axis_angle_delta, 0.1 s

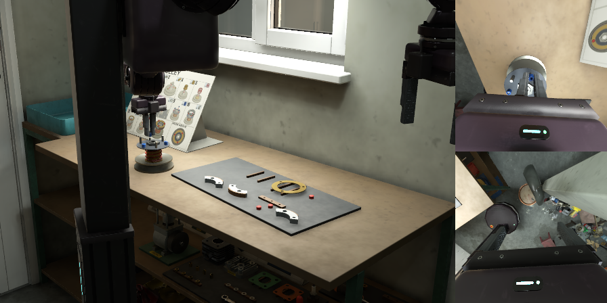R 343 -494 1227, 0 0 -100, 0 -100 0, 110. L 136 681 912, 0 0 -100, 96 27 -1, 11. Base. Camera -236 -1201 1466, 31 90 -31, 94 -33 0

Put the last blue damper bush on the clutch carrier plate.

right position: 0.0 0.0 0.0; rotation: 0.20 -0.98 0.00 0.1
left position: 0.0 -0.1 0.0; gripper: 0.0
base: 0.0 0.0 0.0
